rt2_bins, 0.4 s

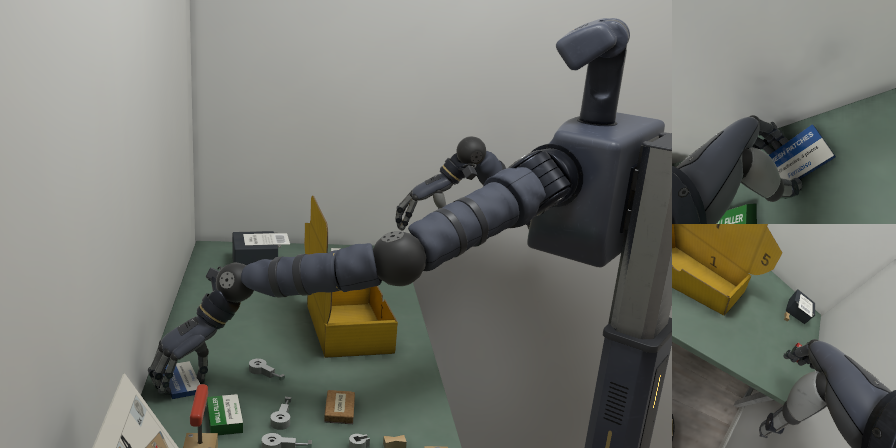R 458 -28 985, 0 0 -100, 77 64 0, 96, tips 15 -12 123, 21 102 125, 4 106 126, -12 106 121, -28 102 103. L 502 738 866, 0 0 -100, -49 -87 0, 53, tips 15 -11 124, 21 -78 126, 4 -79 125, -13 -79 122, -28 -90 109. Base. Camera -512 1587 1678, 57 -74 -35, -78 -62 4

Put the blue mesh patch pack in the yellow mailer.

0 128 128 128 128 128 128 0 128 128 128 128 128 128 128 128 128 128 128 128 128 128 128 128 128 137 128 128 128 153 128 128 128 128 128 128 128 128 128 128 128 128 128 128 128 128 128 128
